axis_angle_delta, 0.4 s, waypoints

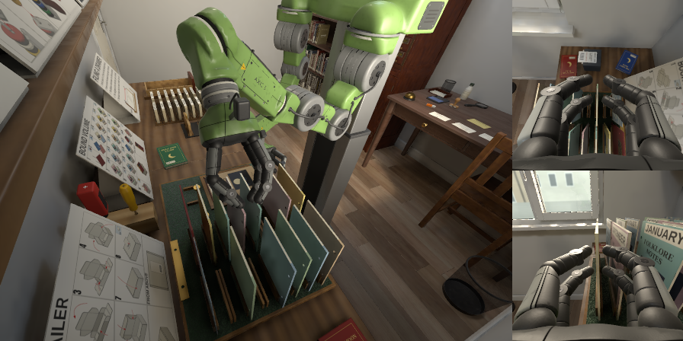R 335 233 185, 0 100 0, 100 0 0, 14, tips 18 -15 146, 18 15 146, -18 15 147, -18 -14 147. L 556 484 414, 0 67 -74, 100 -1 0, 14, tips 18 15 146, 18 -15 147, -18 -15 147, -18 15 147. Base. Camera 655 717 695, -33 -67 -66, -91 40 5

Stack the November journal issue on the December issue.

right position: 0.1 0.8 -0.1; rotation: -0.53 0.80 -0.27 0.3; gripper: 1.3; thumb: 0.0 0.0 0.0; index: 0.0 -0.1 0.0; middle: 0.0 -0.2 0.0; ring: 0.0 0.2 0.0
left position: 0.0 0.0 0.0; thumb: 0.0 0.0 0.0; ring: 0.0 0.0 0.0
base: 0.0 0.0 0.0
